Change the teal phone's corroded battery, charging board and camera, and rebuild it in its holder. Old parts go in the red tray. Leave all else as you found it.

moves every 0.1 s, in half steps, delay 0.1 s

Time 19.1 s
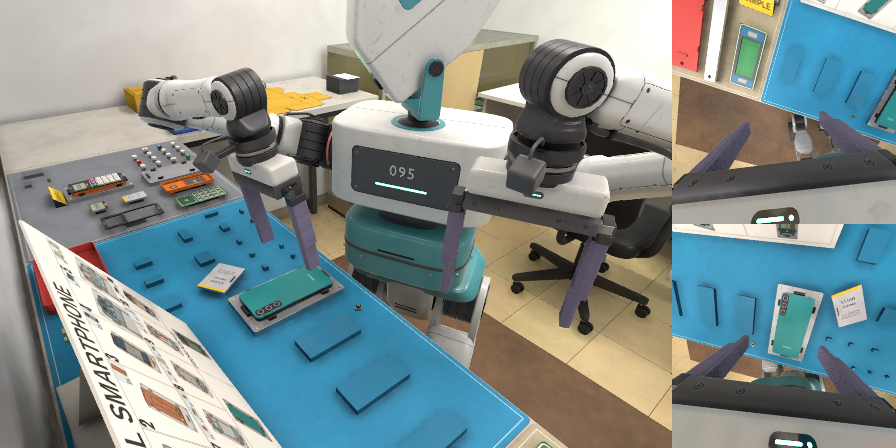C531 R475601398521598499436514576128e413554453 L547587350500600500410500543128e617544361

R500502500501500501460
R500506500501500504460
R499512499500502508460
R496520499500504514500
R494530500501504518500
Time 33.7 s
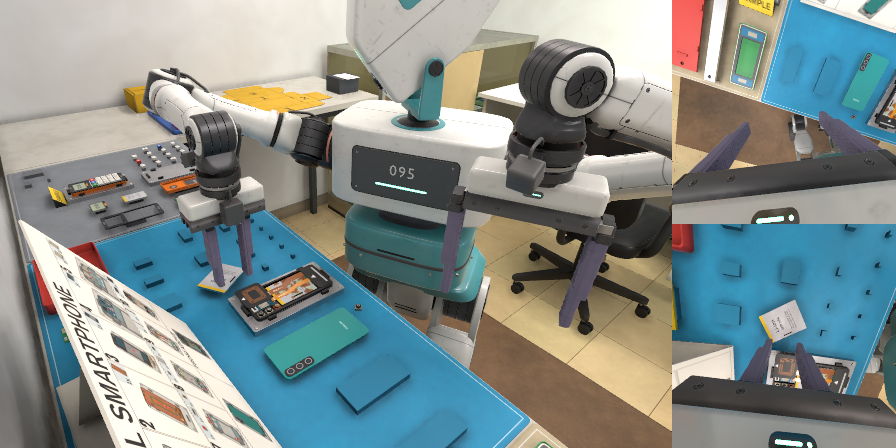C531 R450618400500600500579500561043e411552464 L547587350500600500410500543128e617544361

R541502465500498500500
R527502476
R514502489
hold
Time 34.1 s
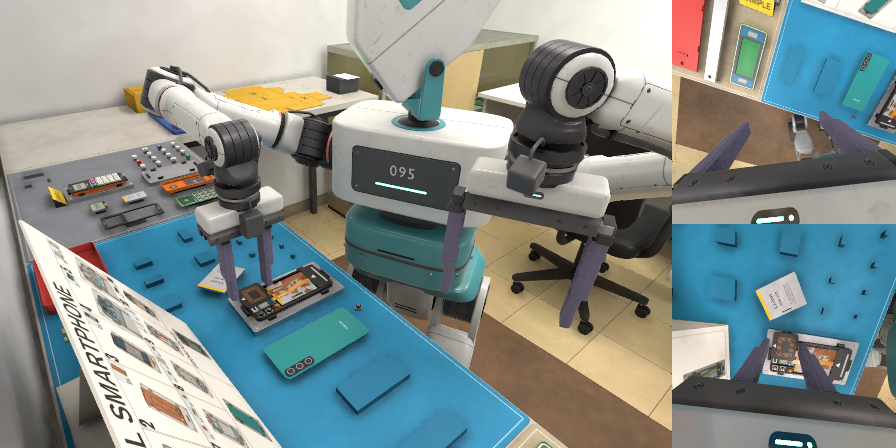C531 R458619393499600500579500562054e415549454 L547587350500600500410500543128e617544361

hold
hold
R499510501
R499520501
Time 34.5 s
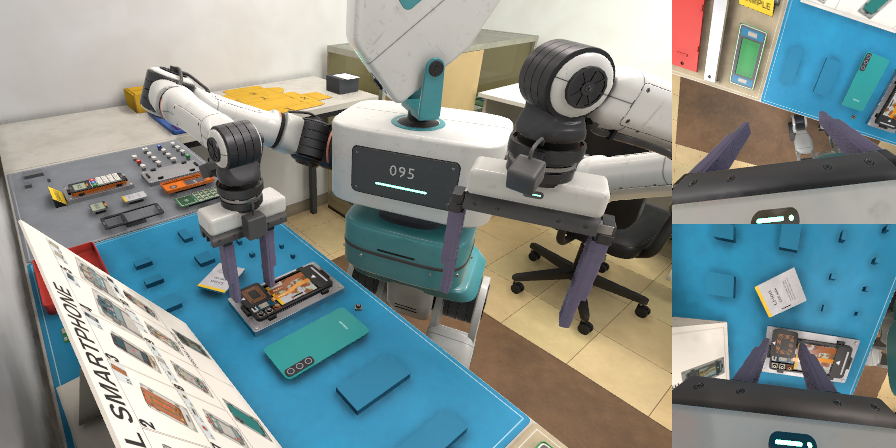C531 R459619393500600500579500562054e415549453 L547587350500600500410500543128e617544361

hold
R500504500
R500502500499500499490
hold
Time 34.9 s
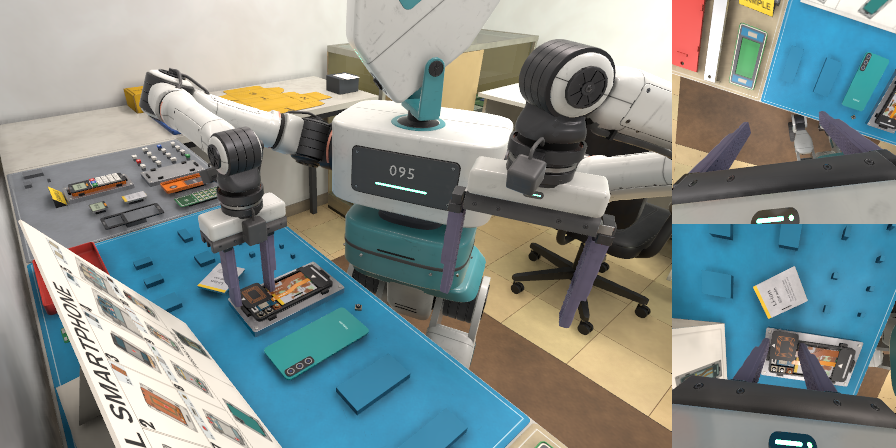C531 R459621393500600500579500562054e414550453 L547587350500600500410500543128e617544361

R500502500500500500500
hold
hold
hold
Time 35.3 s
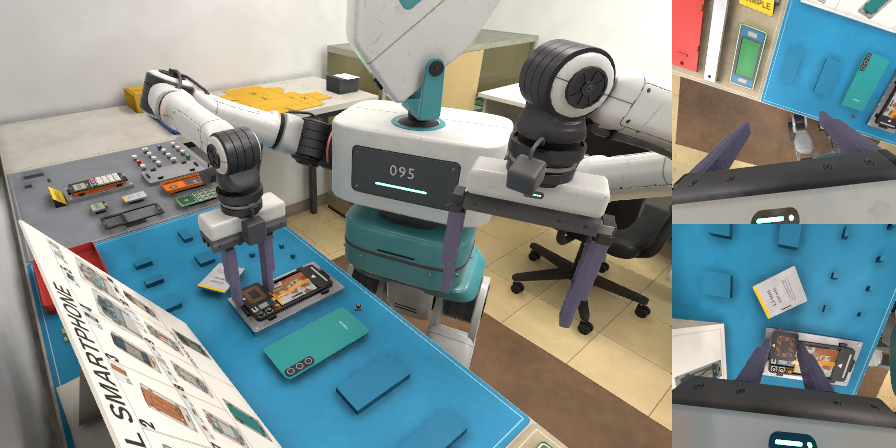C531 R459621393500600500579500562048e414550454 L547587350500600500410500543128e617544361

hold
R499502499500500500495
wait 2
R500490500e504490501
R494478503e503488509
R481478515e495496524
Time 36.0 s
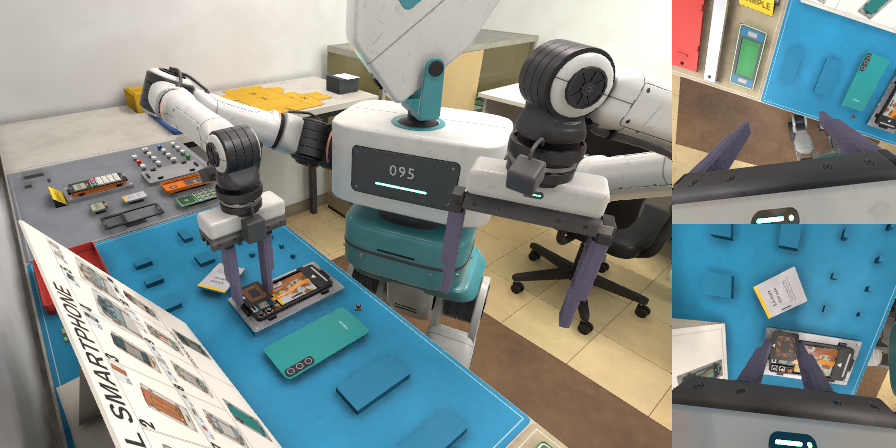C531 R459620393500600500579500562047e415550454 L547587350500600500410500543128e617544361

R464488529
R443494545
R427498557
R420500564501502501500
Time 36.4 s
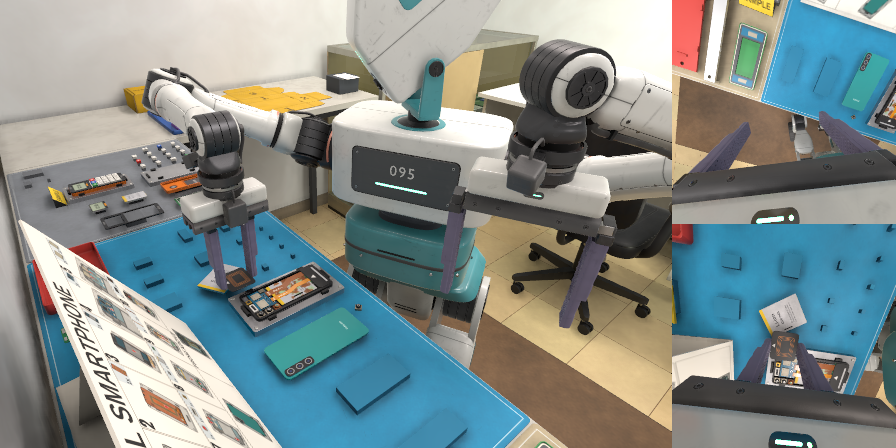C531 R449617401501600499579500562047e411552463 L547587350500600500410500543128e617544361

R419502565
R419500565e490540588
R417500567
R417500567
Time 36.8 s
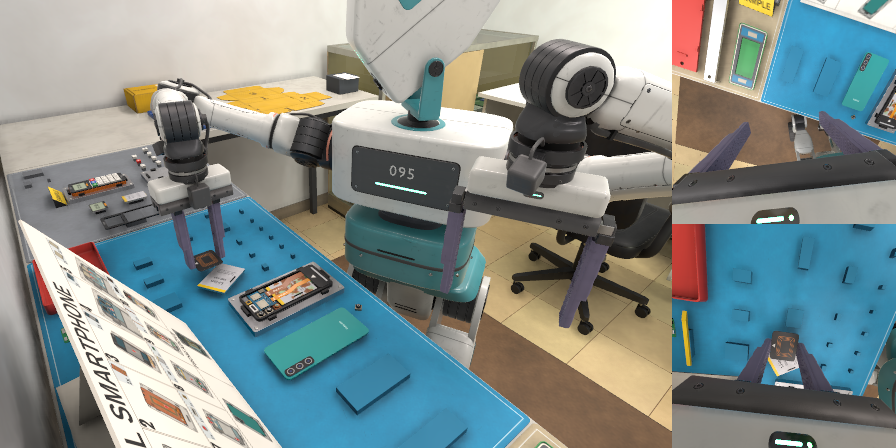C531 R431617415501600499579500561047e407562484 L547587350500600500410500543128e617544361

R420502564
R433506552
R450514538
R470524524
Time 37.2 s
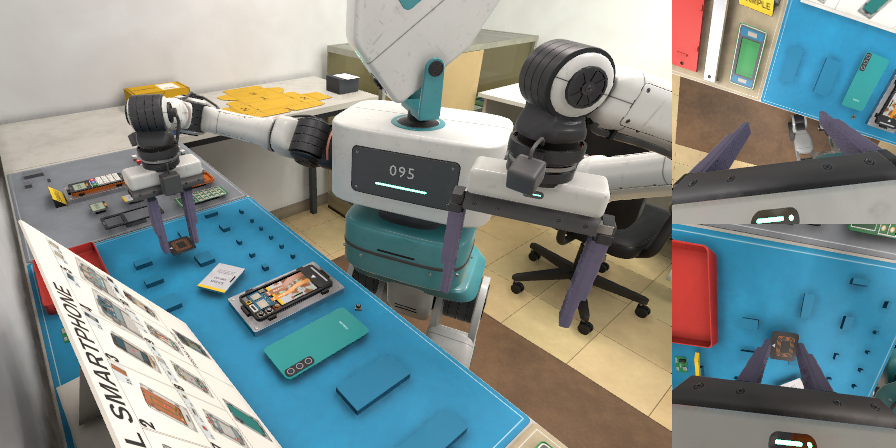C531 R415619428501600499579500561047e408573499 L547587350500600500410500543128e617544361

R484532513
R493532504
R499528501
R501518499
